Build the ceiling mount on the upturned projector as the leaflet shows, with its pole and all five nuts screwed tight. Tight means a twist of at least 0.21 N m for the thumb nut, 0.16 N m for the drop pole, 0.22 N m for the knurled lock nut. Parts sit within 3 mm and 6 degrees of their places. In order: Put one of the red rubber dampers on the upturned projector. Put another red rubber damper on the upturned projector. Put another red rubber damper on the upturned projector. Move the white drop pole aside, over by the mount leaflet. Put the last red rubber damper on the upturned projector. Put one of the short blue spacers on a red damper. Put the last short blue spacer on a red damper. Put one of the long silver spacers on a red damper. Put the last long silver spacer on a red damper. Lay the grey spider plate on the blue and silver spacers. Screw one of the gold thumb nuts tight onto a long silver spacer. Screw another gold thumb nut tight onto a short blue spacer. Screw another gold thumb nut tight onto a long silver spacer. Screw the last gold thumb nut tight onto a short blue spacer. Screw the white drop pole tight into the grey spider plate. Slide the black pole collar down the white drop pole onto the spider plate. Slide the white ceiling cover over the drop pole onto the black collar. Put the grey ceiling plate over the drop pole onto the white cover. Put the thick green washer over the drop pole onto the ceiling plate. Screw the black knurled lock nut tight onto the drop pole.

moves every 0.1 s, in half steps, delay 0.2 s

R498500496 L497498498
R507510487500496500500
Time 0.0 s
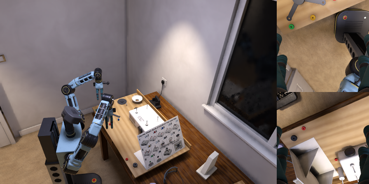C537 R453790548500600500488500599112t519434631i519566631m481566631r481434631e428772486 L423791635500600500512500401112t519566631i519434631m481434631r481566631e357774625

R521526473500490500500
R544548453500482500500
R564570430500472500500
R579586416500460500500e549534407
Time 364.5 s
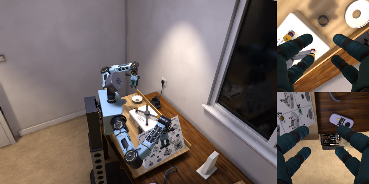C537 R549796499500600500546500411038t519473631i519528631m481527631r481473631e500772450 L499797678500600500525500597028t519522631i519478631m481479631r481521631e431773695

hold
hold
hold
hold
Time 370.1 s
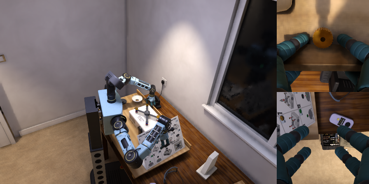C537 R549796500500600500546500411038t519473631i519528631m481527631r481473631e500772450 L543873693496600497450500586039t519527631i519472631m481473631r481527631e476786689

Lt500488500i500512500m500511500r500488500
Lt500499499i500502499m500502499r500498499
Lt500495497i500510496m500507497r500493497
Lt500489495i500519492m500514493r500486493
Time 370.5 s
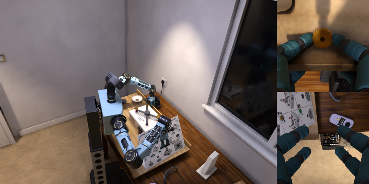C537 R549796500500600500546500411038t519473631i519528631m481527631r481473631e500772450 L543873693496600497450500586023t519519631i519479632m481482631r481517631e476786689

Lt500487495i500521491m500517492r500483492
Lt500485495i500523491m500514494r500486494
hold
Lm500508497r500492497
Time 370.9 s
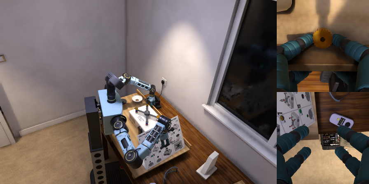C537 R549796500500600500546500411038t519473631i519528631m481527631r481473631e500772450 L543873693496600497450500586021t519518630i519481630m481494626r481506626e476786689

hold
hold
L498482499
L498466499
L497448501
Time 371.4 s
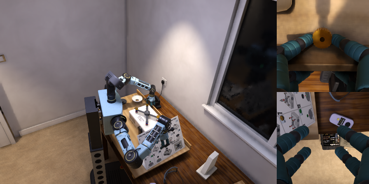C537 R549796500500600500546500411038t519473631i519528631m481527631r481473631e500772450 L543873693496600497450500586021t519518630i519480631m481494626r481506627e476786689

L497440501
L498436499
L497440501
L498456499
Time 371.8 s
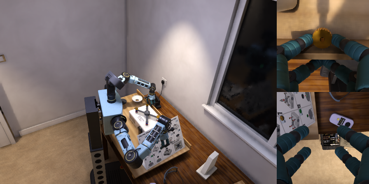C537 R549796500500600500546500411038t519473631i519528631m481527631r481473631e500772450 L543866693496600498450500586021t519518630i519480631m481494626r481506627e474783690

hold
hold
L497496501
hold
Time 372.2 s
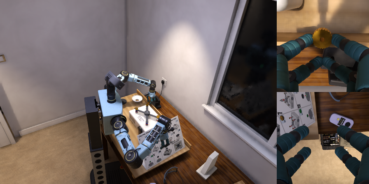C537 R549796500500600500546500411038t519473631i519528631m481527631r481473631e500772450 L543859693496600498450500586021t519518630i519480631m481494626r481506627e472780691

hold
L499470494500502500500
L502442487500506500500
L509408461500512500500e501462503
L515394431500516500500
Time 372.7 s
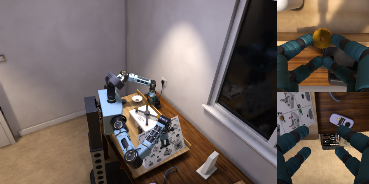C537 R549796500500600500546500411038t519473631i519528631m481527631r481473631e500772450 L543858693496600498450500586021t519518630i519480631m481494626r481506627e472780691

L523400393500520500500
L530420364499522502500
L533444345499526502500
L530462335499526502500
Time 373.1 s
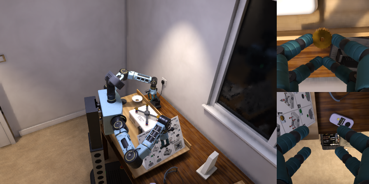C537 R549796500500600500546500411038t519473631i519528631m481527631r481473631e500772450 L545843684496600498457500590021t519518630i519480631m481494626r481506627e472774691

L519470330500528500500
L505474329500528500500e566482455
L490474330497528501500
L475474330497528501500i500524490
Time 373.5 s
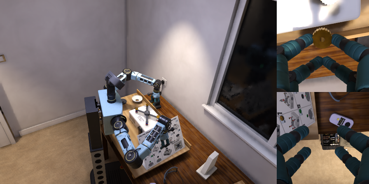C537 R550796500500600500546500411038t519473631i519528631m481527631r481473631e500772450 L551835659495600499470499595021t519518630i519480631m481494626r481506627e482771686

L462474333497528501500
L450476335497526501500
L444480341497524501500
L445486351497520501500
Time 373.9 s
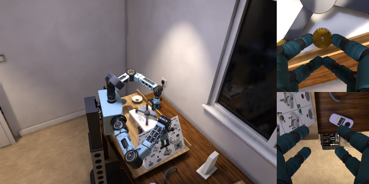C537 R549796499500600500546500411038t519473631i519528631m481527631r481473631e500772450 L548831631495600500485499599021t519518630i519480631m481494626r481506627e491768679

L456508385497514501500
L469528424497510501500
L480532461
hold
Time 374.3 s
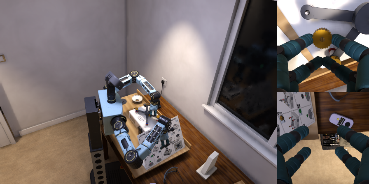C537 R549796499500600500546500411038t519473631i519528631m481527631r481473631e500772450 L540829607495600501497499600021t519518630i519480631m481494626r481506627e499767670

hold
hold
hold
hold
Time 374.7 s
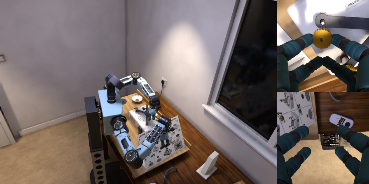C537 R549796500500600500546500411038t519473631i519528631m481527631r481473631e500772450 L538833602495600500499500600021t519518630i519480631m481494626r481506627e501769667

L494500501
L492504502501500498500
L487506501
L484506502
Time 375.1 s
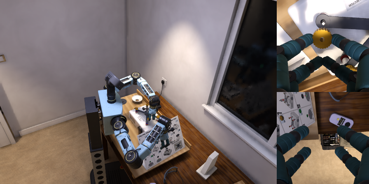C537 R549796499500600500546500411038t519473631i519528631m481527631r481473631e500772450 L538833602495600500499500600021t519518630i519480631m481494626r481506627e501769667

L484506502
L484506502
L486506503
L486506503
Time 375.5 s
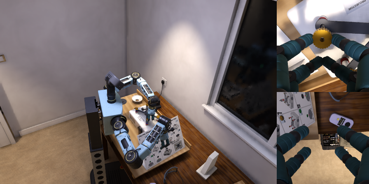C537 R549796499500600500546500411038t519473631i519528631m481527631r481473631e500772450 L536834602495600500500500600021t519518630i519480631m481494626r481506627e501769668

L489508502
L492510502
L494512501
L496512502
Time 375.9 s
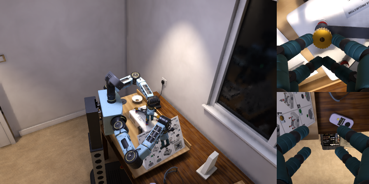C537 R549796499500600500546500411038t519473631i519528631m481527631r481473631e500772450 L535835602495600500499500600021t519518630i519480631m481494626r481506627e500770669

L497512501
L497512501
L497514501
L497512501
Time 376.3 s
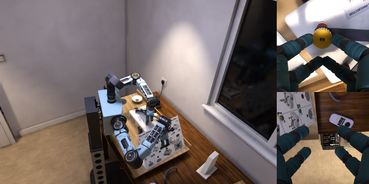C537 R549796499500600500546500411038t519473631i519528631m481527631r481473631e500772450 L534838602495600500499500600021t519518630i519480631m481494626r481506627e501771669

L499508502
L497506501
L497498501
hold
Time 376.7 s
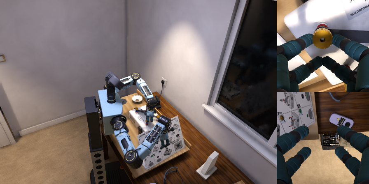C537 R549796499500600500546500411038t519473631i519528631m481527631r481473631e500772450 L534839602495600500500500600021t519518630i519481631m481494626r481506627e501771668

hold
hold
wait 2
L497500493500548500500
L494500487499596497500
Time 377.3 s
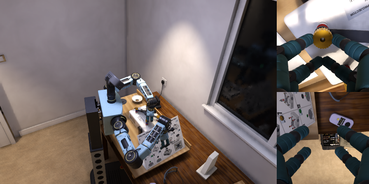C537 R549796499500600500546500411038t519473631i519528631m481527631r481473631e500772450 L534839602495600500500500600021t519518630i519481631m481494626r481506627e501771668

L490500479499634497500
L484500480498648496500
L481500482498654496500
L476500486497654498500
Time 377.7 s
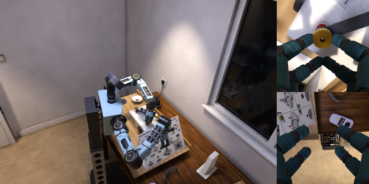C537 R549796499500600500546500411038t519473631i519528631m481527631r481473631e500772450 L534839600497600502548500588021t519518630i519481631m481494626r481506627e502772667

L474502492497654498500e497496505
L472502498496654499500
L472502503497654501500
L473500508497654501500
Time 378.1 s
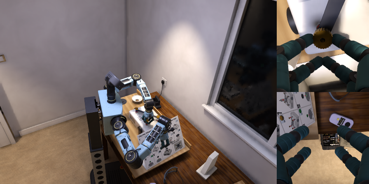C537 R549796499500600500546500411038t519473631i519528631m481527631r481473631e500772450 L531839597500600502598500521021t519518630i519481631m481494626r481506627e502772666

L474500514497654501500
L478502519499654502500
L481502521500654500500
L486502524500654500500e484494521
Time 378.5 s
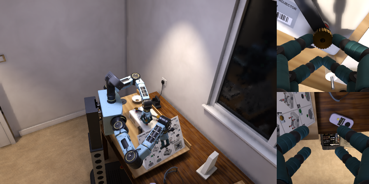C537 R549796499500600500546500411038t519473631i519528631m481527631r481473631e500772450 L527839598500600500579500439021t519518630i519481631m481494626r481506627e501772669

L491502528500654500500
L498502528500654500500
L503502528500656500500
L508502527500656500500
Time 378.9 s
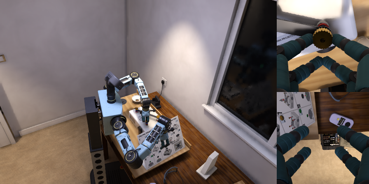C537 R549796499500600500546500411038t519473631i519528631m481527631r481473631e500772450 L525839602500600500505500400021t519518630i519481631m481494626r481506627e498771672

L513500523500654500500
L518500519502654501500
L522500514502654501500e501494498
L522502510500654500500
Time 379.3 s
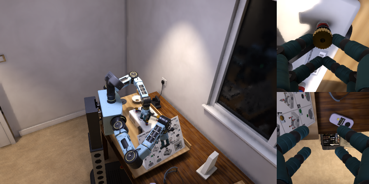C537 R549796499500600500546500411038t519473631i519528631m481527631r481473631e500772450 L526839605500600500427500432021t519518630i519481631m481494626r481506627e496772675

L524502504500654500500
L524502499500654500500
L523502494500654500500
L519502489500646500500e514502486
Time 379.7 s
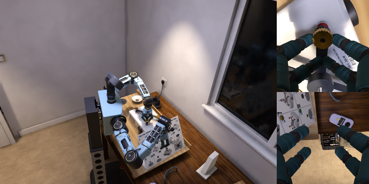C537 R549796499500600500546500411038t519473631i519528631m481527631r481473631e501772450 L530839607499600500401499512021t519518630i519481631m481494626r481506627e496771674

L511500491500606500500e512496486
L506500494501560498500
hold
hold
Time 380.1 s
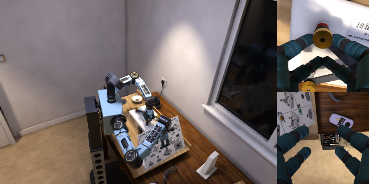C537 R549796499500600500546500411038t519473631i519528631m481527631r481473631e500772450 L533839605499600500434499575021t519518630i519481631m481494626r481506627e498771672

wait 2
Lt500493498i500512496m500504498r500496498
L496502502500492500500t499500500i500499500m500499500r500499500
L493500507500454500500t500502500i500498500m500498500r500502500
L486500510500412500500t500504500i500496500m500496500r500504500
